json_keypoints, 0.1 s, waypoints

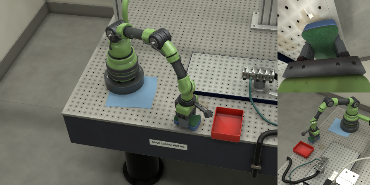R 322 -192 21, 0 0 -100, -28 -96 0, 52. Camera 560 -1381 1343, -25 68 -69, 96 26 -8
{"arm": {"points": [322.0, -192.4, 141.3, 332.4, -157.8, 21.3, 312.4, -226.8, 21.2]}}

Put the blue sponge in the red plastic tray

{"arm": {"points": [358.6, -177.4, 140.2, 368.4, -144.7, 20.1, 349.1, -211.0, 20.3]}}
